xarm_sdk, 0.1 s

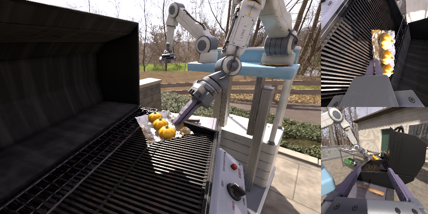R 443 -363 287, 77 63 -7, 63 -77 -8, 80. L 862 34 135, 64 -35 -69, 61 -32 73, 3. Camera 1243 324 379, -67 -64 -36, -68 73 -4
right.set_servo_cartesian([443.4, -363.1, 287.4, -132.9, -84.1, -7.9])
right.set_gripper_position(850)
left.set_servo_cartesian([861.6, 34.3, 135.3, 133.4, 0.5, 62.0])
left.set_gripper_position(35)

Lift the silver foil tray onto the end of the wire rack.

right.set_servo_cartesian([443.3, -363.0, 287.5, -133.1, -84.1, -7.7])
left.set_servo_cartesian([861.6, 6.6, 144.3, 133.4, 0.5, 49.7])
left.set_gripper_position(61)
